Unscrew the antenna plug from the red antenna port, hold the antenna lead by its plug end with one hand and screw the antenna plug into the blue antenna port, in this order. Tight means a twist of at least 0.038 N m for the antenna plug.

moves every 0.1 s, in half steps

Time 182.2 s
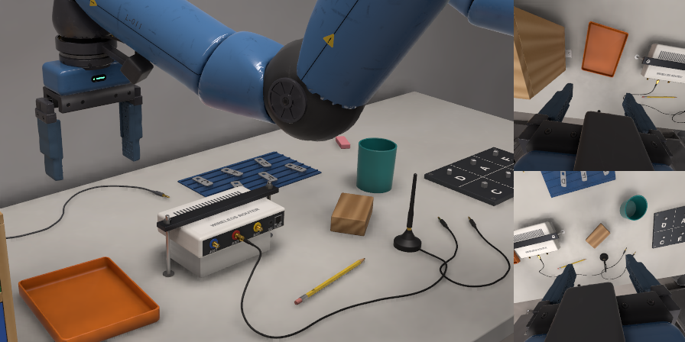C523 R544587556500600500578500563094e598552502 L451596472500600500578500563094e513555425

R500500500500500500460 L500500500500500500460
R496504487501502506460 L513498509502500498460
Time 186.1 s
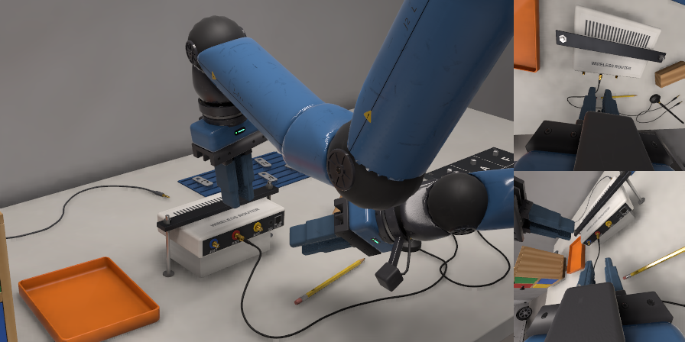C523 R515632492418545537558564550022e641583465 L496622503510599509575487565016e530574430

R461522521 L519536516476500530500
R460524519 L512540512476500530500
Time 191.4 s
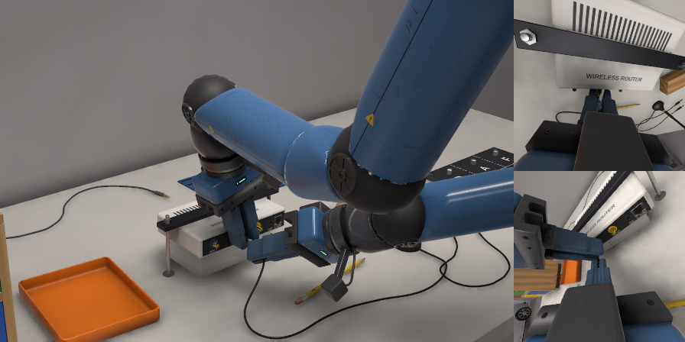C523 R500640499418545536557564551003e621582467 L498638505520596517573474563013e530575428

L507508505
L507516505
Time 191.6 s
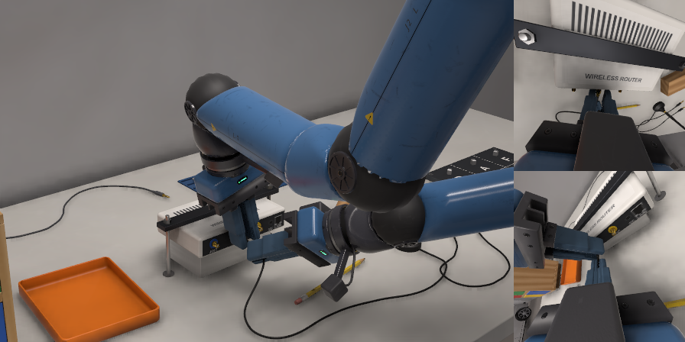C523 R500640499418545536558564551003e621582467 L498639505519597517573475564014e530575429

L509522506
L507522505
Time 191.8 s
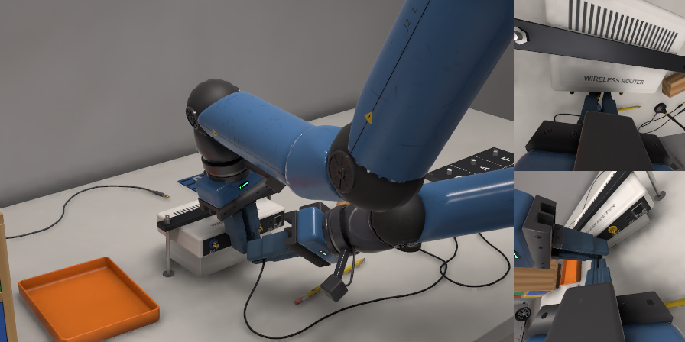C523 R500640499418545536558564551003e621582467 L499641505519597517573475564014e530575429

L500516500
L491506492
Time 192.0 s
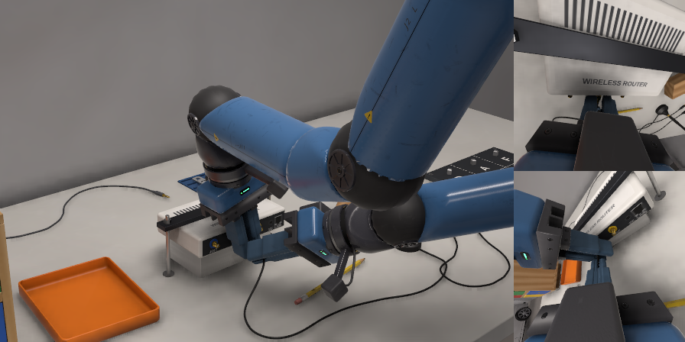C523 R500640499418545536557564551003e621582467 L499643506519597517573474563013e530575429

L489494492500500500500
L491484494
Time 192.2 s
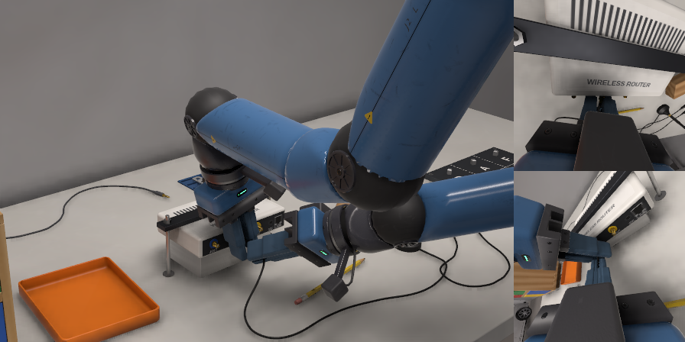C523 R500640499418545536557564551003e621582467 L498643505520597517573474563014e530575429

L493478495
L495478495
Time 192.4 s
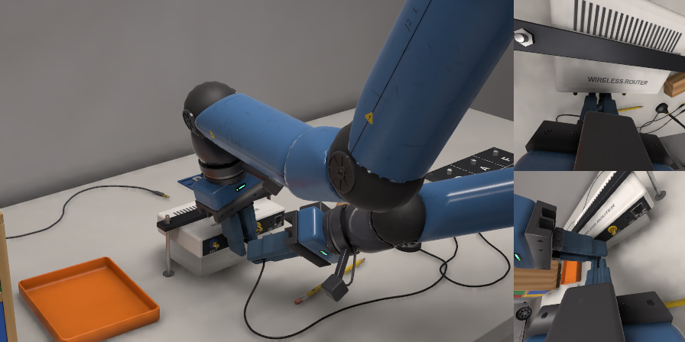C523 R500640499418545536557564551003e621582467 L497641505519597517573474563014e530575429

L502484502
R500500500 L509492508
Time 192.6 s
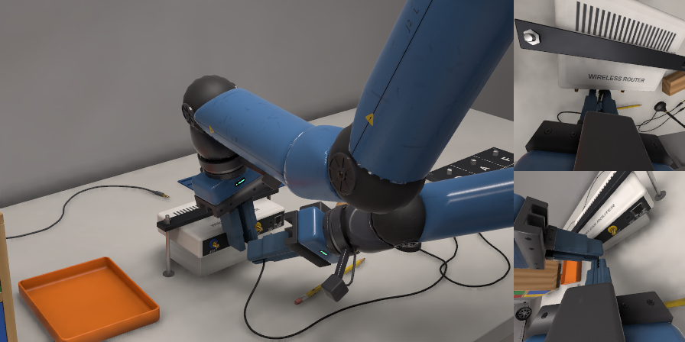C523 R500640499418545536557564551003e621582467 L497639504519597517573474563013e530575428

L511504508
L507516507
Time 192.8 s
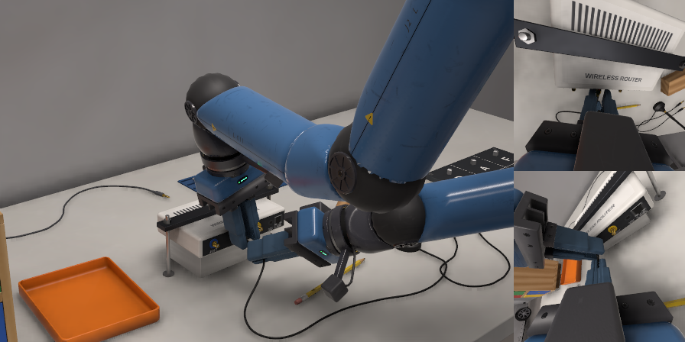C523 R500640499418545536558564551003e621582467 L498639505519597517573475564014e530575429

L509522508
L507522505
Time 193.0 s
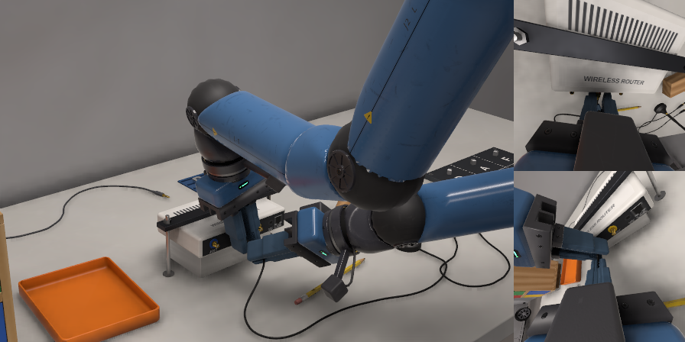C523 R500640499418545536558564551003e621582467 L498641506519597516573475564014e530575429

L500516498
L491506492
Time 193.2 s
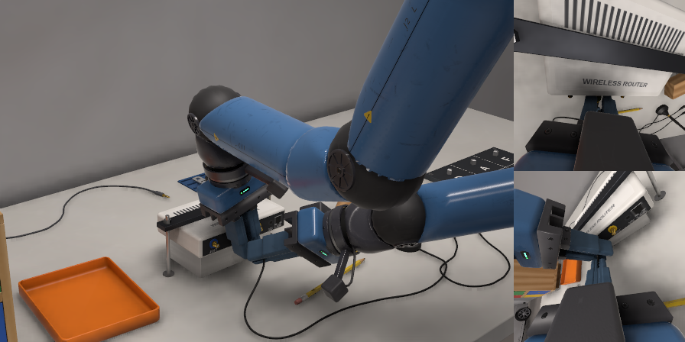C523 R500640499418545536557564551003e621582467 L499643506519597517573475563013e530575429

L489494492
L493484495
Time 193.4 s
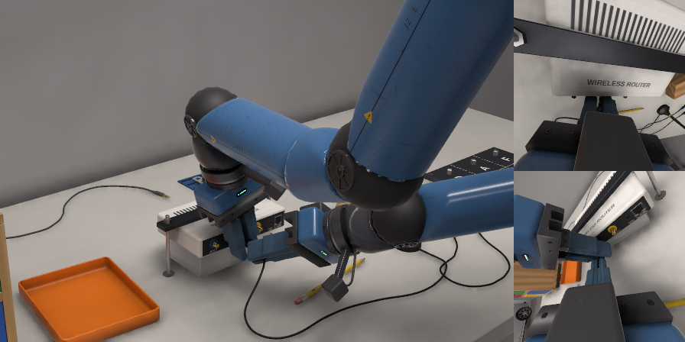C523 R500640499418545536557564551003e621582467 L498643505519597517573474563014e530575429

L493478495
L495478495
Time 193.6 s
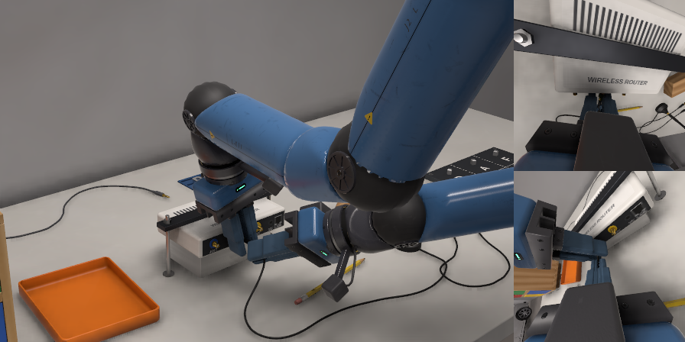C523 R500640499418545536557564551003e621582467 L497641505520597517573474563014e530575429

L502482500
L509492508
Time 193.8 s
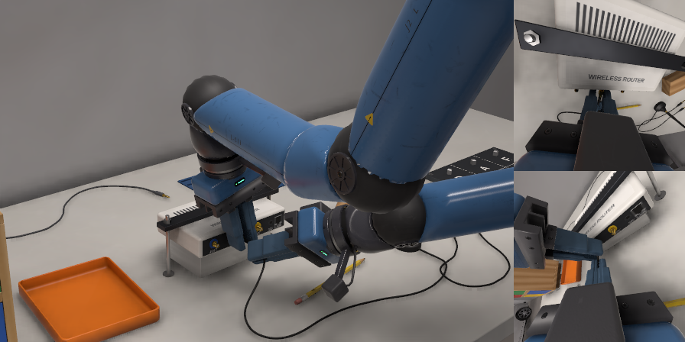C523 R500640499418545536557564551003e621582467 L497639504519597517573474563013e530575428

L511506508
L507516507
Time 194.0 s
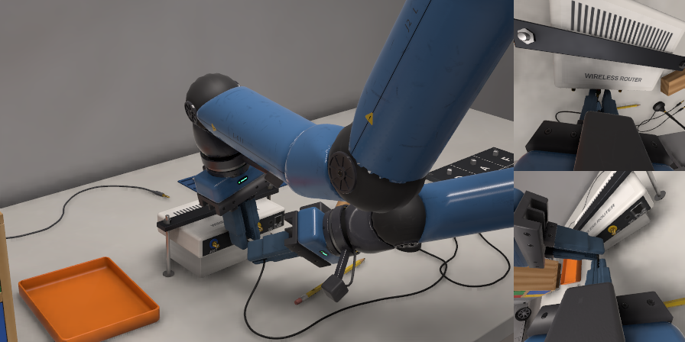C523 R500640498418545536558564551003e621582467 L498639505519597517573475564014e530575429

L507522507
L507522505
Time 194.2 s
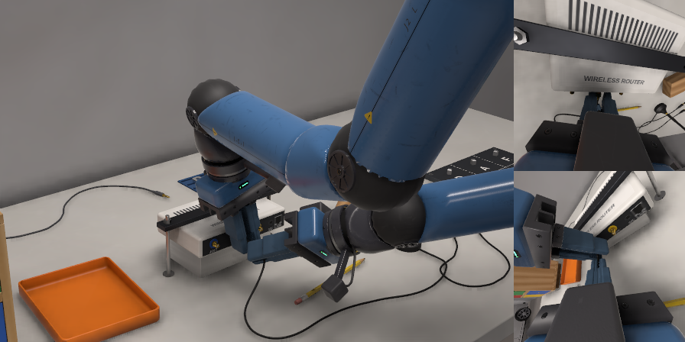C523 R500640498418545536558564551003e621582467 L499641506519597516573475564014e530575429

L500516498
L491508492
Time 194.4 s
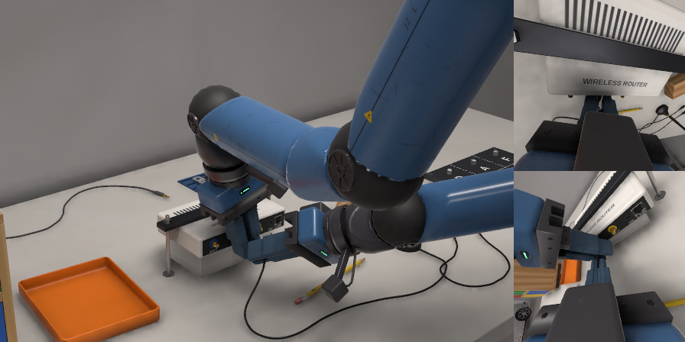C523 R500640498418545536557564551003e621582467 L499643506519597517573475563013e530575429

L489494492
L493482495
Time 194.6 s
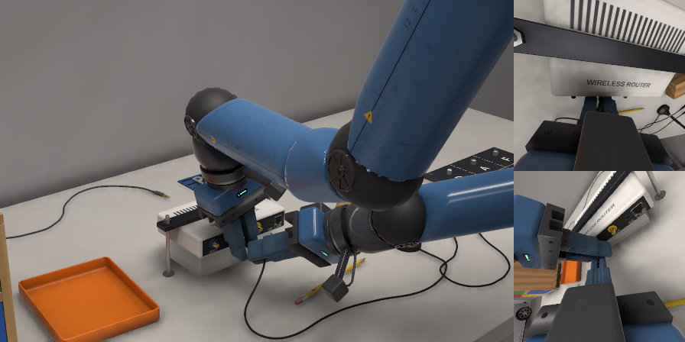C523 R500640498418545536557564551003e621582467 L498643505520597517573474563014e530575429

L493476495
L493478495
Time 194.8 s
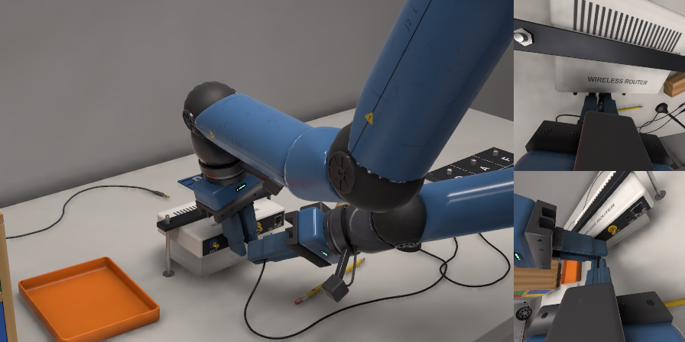C523 R500640498418545536557564551003e621582467 L497640504520597517573474563014e530575429

L495486495
hold
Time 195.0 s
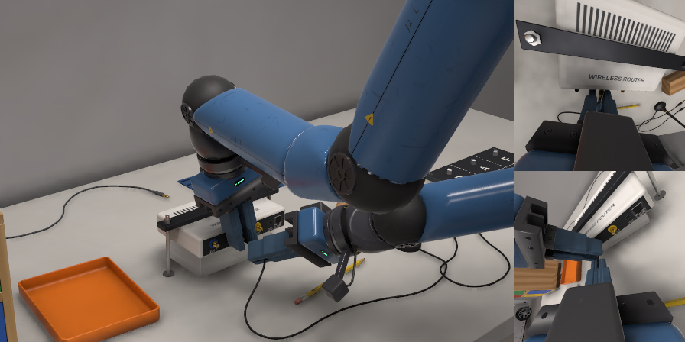C523 R500640498418545536557564551003e621582467 L497639504520597517573474563014e530575428

hold
hold
L503500505
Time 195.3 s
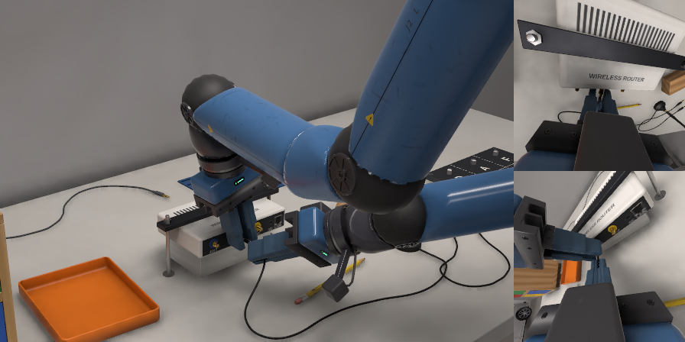C523 R500640498418545536557564551003e621582467 L497639504520597517573474563014e530575428

L510498510
L510506510
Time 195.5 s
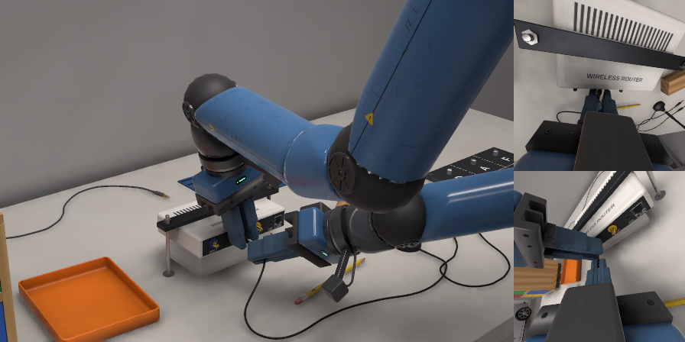C523 R500640498418545536557564551003e621582467 L498638505519597517573474563013e530575429

L507518505
L509522506
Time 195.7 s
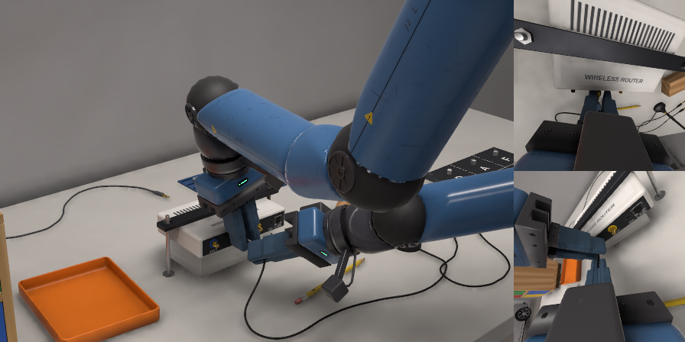C523 R500640498418545536558564551003e621582467 L498640505519597517573475564014e530575429

L507522505
R498498502 L498516500
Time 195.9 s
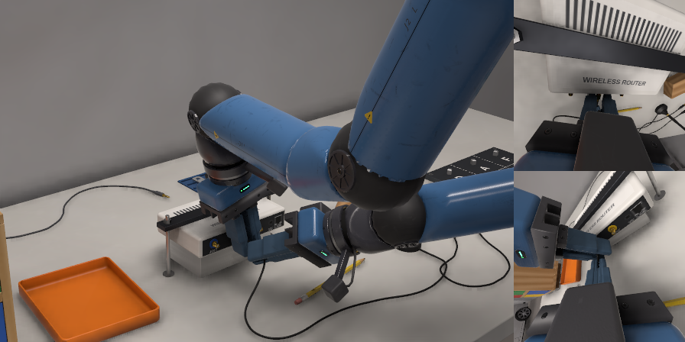C523 R500640498418545536558564551003e621582467 L499643506519597516573475564014e530575429

L491506492
L489492492
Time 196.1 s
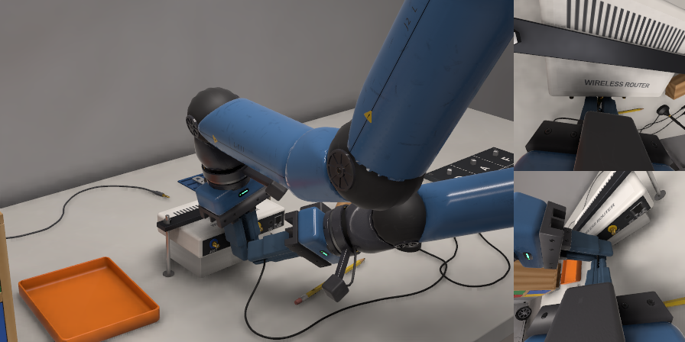C523 R500640498418545536557564551003e621582467 L498644505519597517573474563013e530575429

L491482494
L493478495
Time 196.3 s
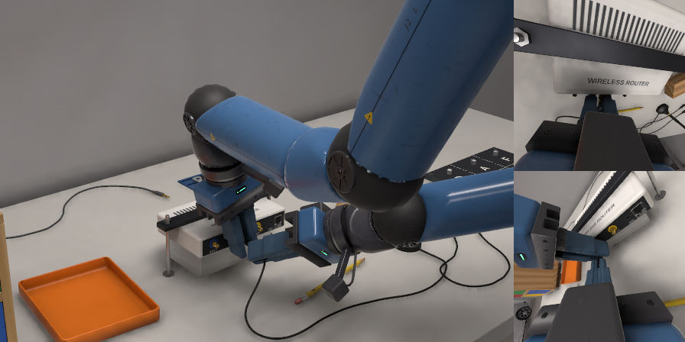C523 R500640498418545536557564551003e621582467 L498642505520597517573474563014e530575429

L495480495
R500500500 L500488500
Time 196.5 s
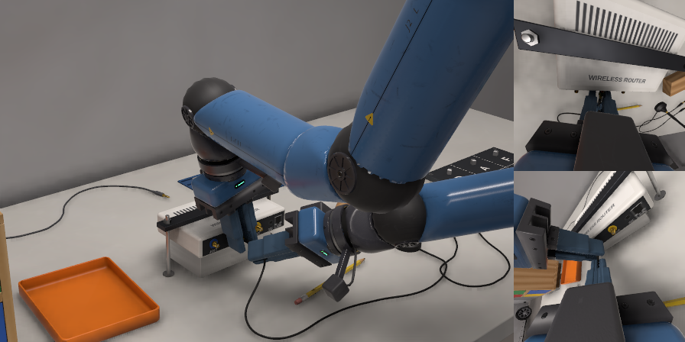C523 R500640498418545536557564551003e621582467 L497639504519597517573474563014e530575428

R503500496 L504496503503500496500
L506500503516500481500
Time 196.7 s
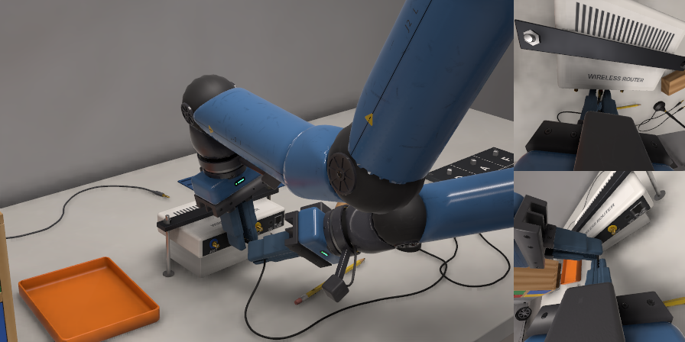C523 R501640498418545536558564551003e621582467 L497639505520596518573473563013e530575428

L506500499532500463500
L505498497539500455500
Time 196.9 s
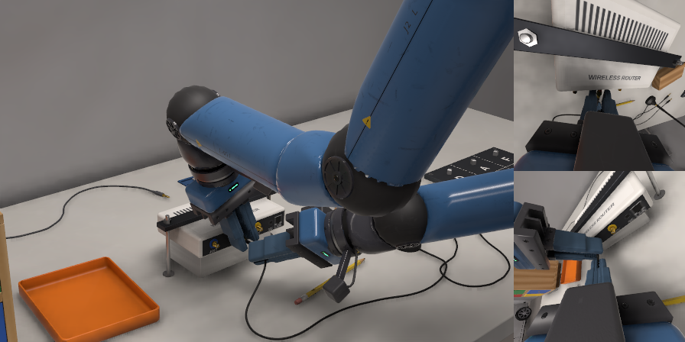C523 R501640498418545536557564551003e621582467 L498639505533590528568457559013e528575426

L502496498539500457487
R500498500 L498496500526498472500
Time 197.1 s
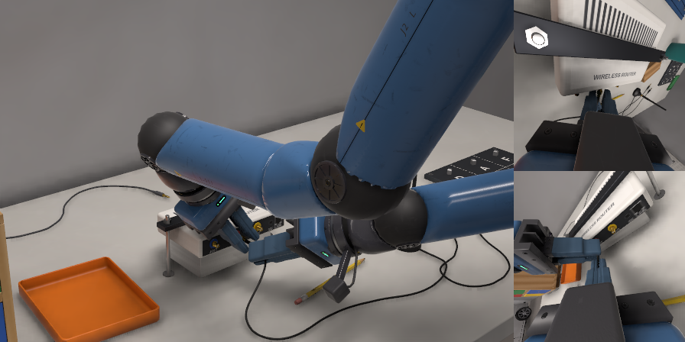C523 R501640498418545536558564551003e622582467 L498639504549576543557435550013e524575424

hold
hold
